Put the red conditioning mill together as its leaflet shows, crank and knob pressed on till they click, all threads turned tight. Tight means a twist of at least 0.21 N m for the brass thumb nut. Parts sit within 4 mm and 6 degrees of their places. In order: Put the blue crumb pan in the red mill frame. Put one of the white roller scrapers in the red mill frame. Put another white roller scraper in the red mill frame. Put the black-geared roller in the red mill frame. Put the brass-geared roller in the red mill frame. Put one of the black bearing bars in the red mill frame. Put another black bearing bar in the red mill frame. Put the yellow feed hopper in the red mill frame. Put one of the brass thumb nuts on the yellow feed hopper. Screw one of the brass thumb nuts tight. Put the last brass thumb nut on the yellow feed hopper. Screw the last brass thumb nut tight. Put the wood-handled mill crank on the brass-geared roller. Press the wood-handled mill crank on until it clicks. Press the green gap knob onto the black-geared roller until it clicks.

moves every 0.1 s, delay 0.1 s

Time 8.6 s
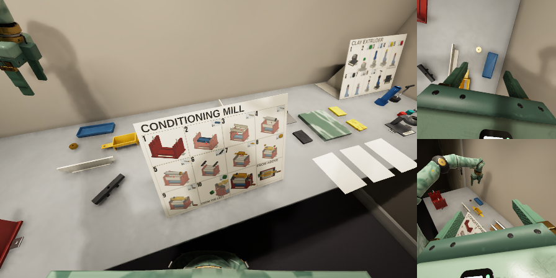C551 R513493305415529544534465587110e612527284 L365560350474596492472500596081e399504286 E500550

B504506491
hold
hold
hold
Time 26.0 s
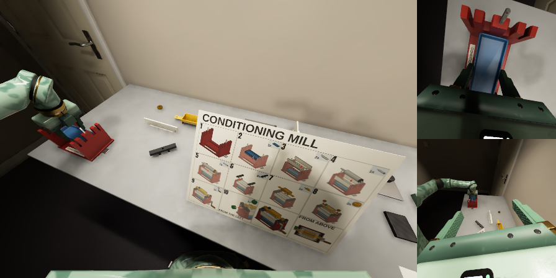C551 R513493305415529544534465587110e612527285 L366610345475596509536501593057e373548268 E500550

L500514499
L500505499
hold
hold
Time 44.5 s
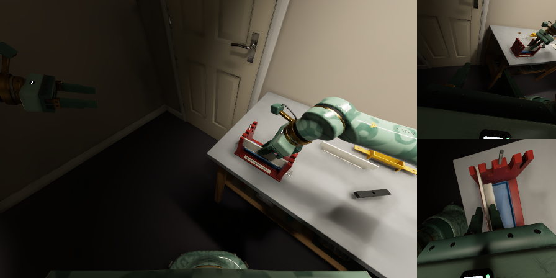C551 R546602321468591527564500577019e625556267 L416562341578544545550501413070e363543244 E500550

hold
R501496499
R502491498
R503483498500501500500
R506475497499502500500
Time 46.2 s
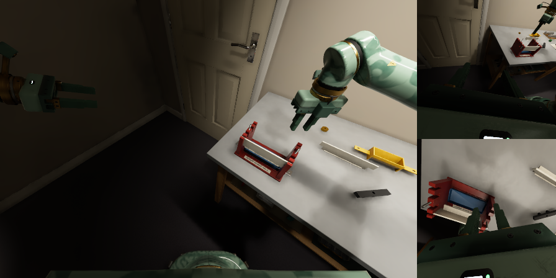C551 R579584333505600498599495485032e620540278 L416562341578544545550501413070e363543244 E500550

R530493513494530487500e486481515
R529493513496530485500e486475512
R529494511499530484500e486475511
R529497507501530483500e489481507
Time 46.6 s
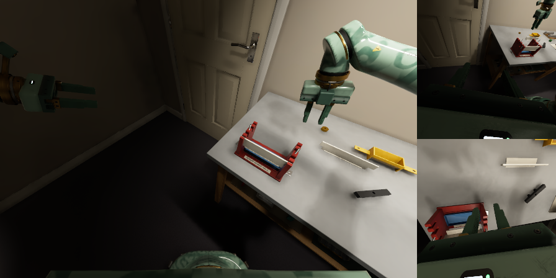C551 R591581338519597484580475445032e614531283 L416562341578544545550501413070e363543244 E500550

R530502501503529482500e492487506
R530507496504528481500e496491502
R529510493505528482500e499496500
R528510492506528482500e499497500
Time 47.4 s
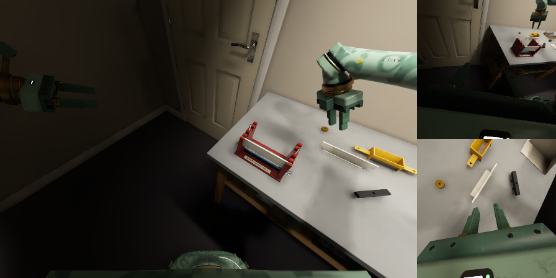C551 R615588335546583468495467406032e612528285 L416562341578544545550501413070e363543244 E500550

R526509491509526481500
R525509491509526481500
R525511491509525482500
R524514491509522483500e498511504
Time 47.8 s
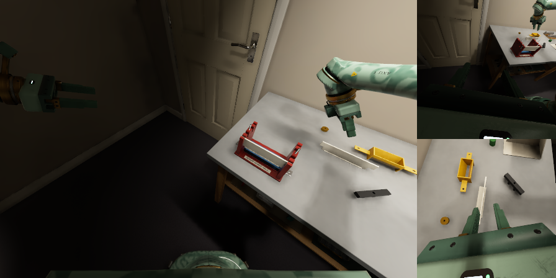C551 R626592331553574459453486413032e611531286 L416562341578544545550501413070e363543244 E500550

R519517491506516488500
R513520492503508494500
R508517494
R504509497
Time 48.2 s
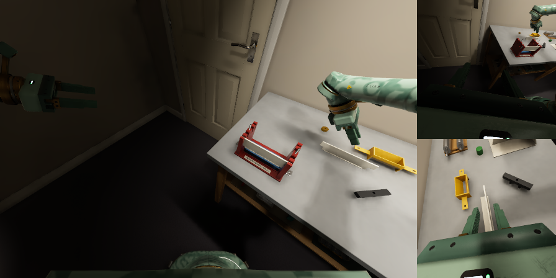C551 R633600328555569453435500424032e612536286 L416562341578544545550501413070e363543244 E500550

hold
hold
hold
hold
R501503498
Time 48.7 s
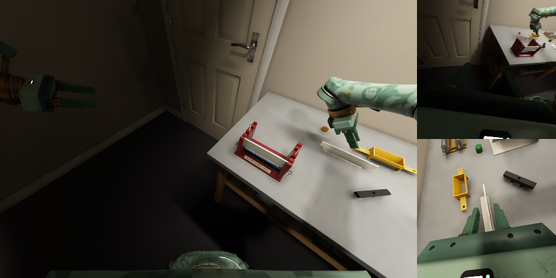C551 R634601328555569454436500423032e612537286 L416562341578544545550501413070e363543244 E500550

R503508497
R506515496
R508520495
R508522494
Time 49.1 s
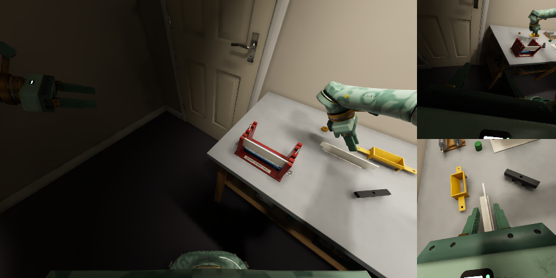C551 R636607326555569454436500424032e613541285 L416562341578544545550501413070e363543244 E500550

R507521494
R506518495
R505514495
R504509497
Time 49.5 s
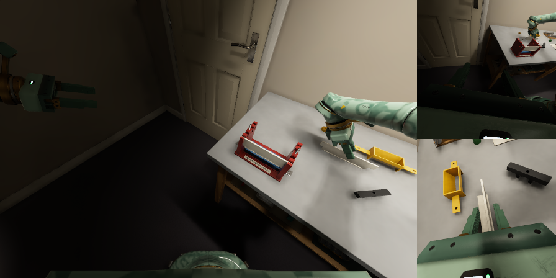C551 R639615324555569454435500424032e613545284 L416562341578544545550501413070e363543244 E500550

R502506498
hold
R500500499
hold
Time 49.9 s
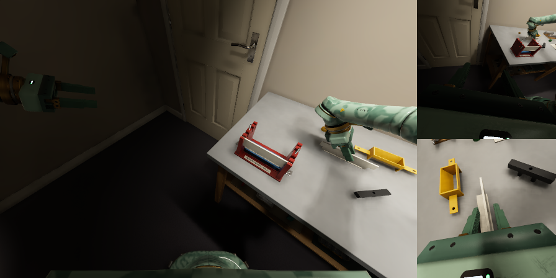C551 R639617324555570454436500423032e613546284 L416562341578544545550501413070e363543244 E500550

R501499499500500500468
hold
R500500500
hold
hold
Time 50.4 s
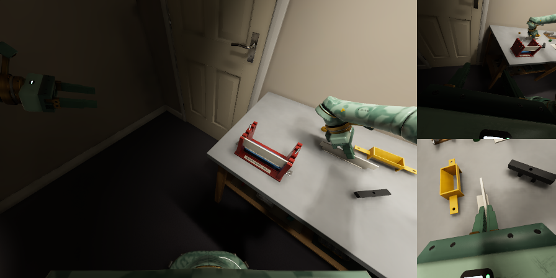C551 R639617324555570454436500423004e613546284 L416562341578544545550501413070e363543244 E500550

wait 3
R500495499
R500489499
R499480500500499501500
R497475500499497502500
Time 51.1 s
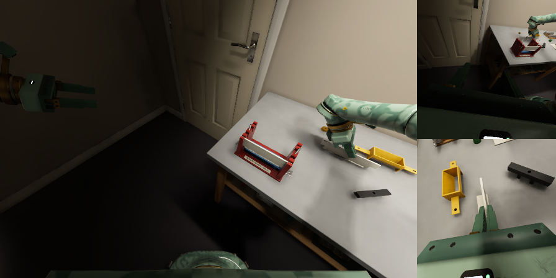C551 R639612324555570454436500423004e615543283 L416562341578544545550501413070e363543244 E500550

R493477501498492507500
R489483502497486511500
R485487503496482514500
R484490503495480516500
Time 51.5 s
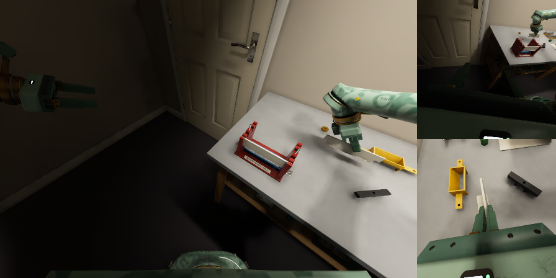C551 R635605325553576462452489413004e618537279 L416562341578544545550501413070e363543244 E500550

R483491503494480517500
R482491502494480517500
R482491502495479517500
R482491502495479517500
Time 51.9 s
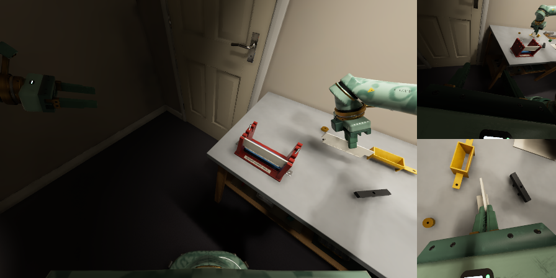C551 R627601326544585470486473405004e621533275 L416562341578544545550500413070e363543244 E500550

R481491503496479516500
R481491503497479516500
R481491503498479516500
R481490502498479516500
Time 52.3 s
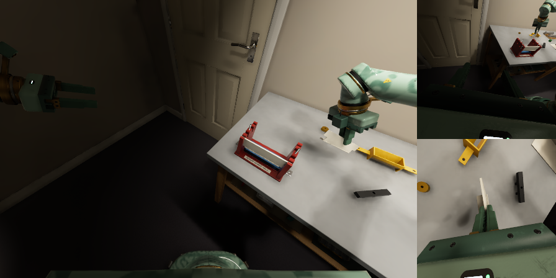C551 R619597327531592478522470407004e624531272 L416562341578544545550501413070e363543244 E500550

R480490502499478515500
R480490503500477515500
R480490503501477515500
R479489503502478515500
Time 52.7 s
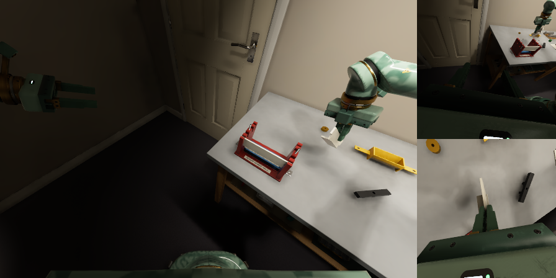C551 R611593329517597485558478421004e626530269 L416562341578544545550501413070e363543244 E500550

R479489502503478514500
R479489502504477514500
R479489503504477514500
R479489503505477513500
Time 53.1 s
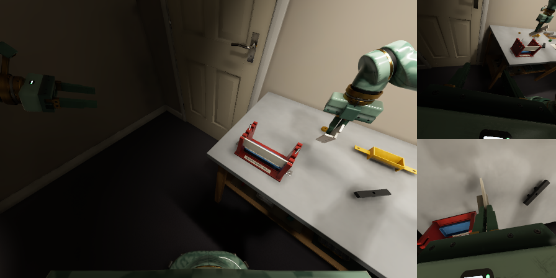C551 R602589330501600493583496445004e628530266 L416562341578544545550501413070e363543244 E500550

R478488503507478512500
R477487503509478511500
R478487503511478510500
R478487503512478509500
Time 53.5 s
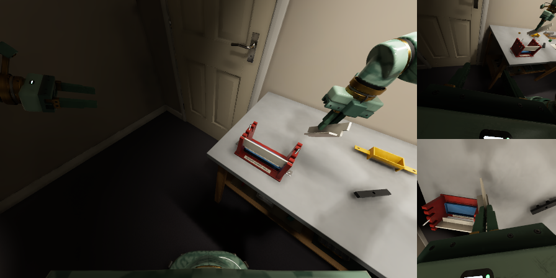C551 R592584331486599504596515476004e629531263 L416562341578544545550501413070e363543244 E500550

R477487504513478509500
R477488504514478509500
R477490504515479508500
R477492504515480507500
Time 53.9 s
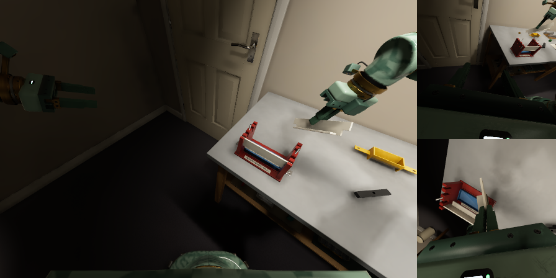C551 R582579333471594517596527511004e631533260 L416562341578544545550501413070e363543244 E500550

R476495504516480505500e504502492
R476498504518480504500
R476501504519481503500
R477504504519482502500
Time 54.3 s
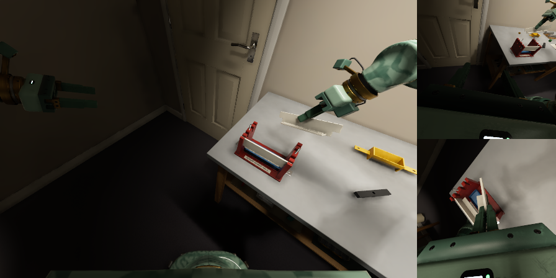C551 R572578335459587529586525545004e632535257 L416562341578544545550501413070e363543244 E500550

R477506504521483502500
R476508504521483501500
R477509503521483501500
R478510503519485501500
